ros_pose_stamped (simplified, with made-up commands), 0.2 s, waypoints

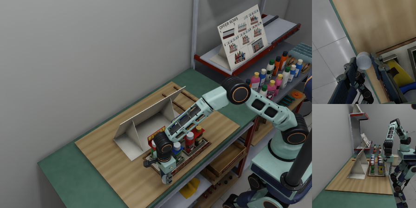R 335 489 79, 0 -1 -100, 99 -13 0, 36. Base. Camera -187 918 1239, 56 -44 -70, -66 -75 -6
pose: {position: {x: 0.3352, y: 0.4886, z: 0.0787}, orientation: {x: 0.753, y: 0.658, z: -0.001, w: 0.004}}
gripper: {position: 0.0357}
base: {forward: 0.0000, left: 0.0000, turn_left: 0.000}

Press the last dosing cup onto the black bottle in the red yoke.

pose: {position: {x: 0.3113, y: 0.4548, z: 0.1117}, orientation: {x: 0.818, y: 0.576, z: -0.009, w: 0.010}}
gripper: {position: 0.0265}
base: {forward: -0.0001, left: 0.0000, turn_left: 0.000}
